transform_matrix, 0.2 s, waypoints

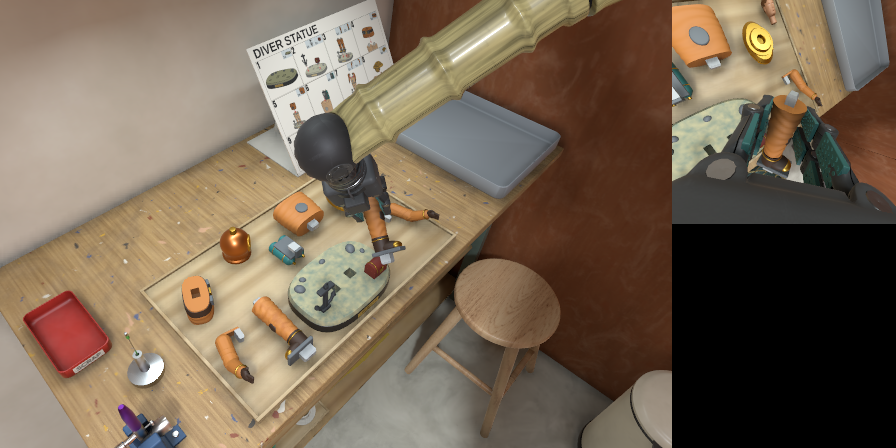R 732 -157 165, 8 -54 -84, -63 -67 38, 37. Base. Camera 373 309 725, 47 -50 -73, -71 -71 3
matrix: 0.770 -0.634 0.077 0.732 -0.501 -0.675 -0.541 -0.157 0.395 0.378 -0.837 0.165; gripper: 0.037
base: 0.000 0.000 0.000

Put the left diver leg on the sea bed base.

matrix: 0.472 -0.863 0.177 0.720 -0.443 -0.406 -0.799 -0.114 0.762 0.299 -0.575 0.180; gripper: 0.000
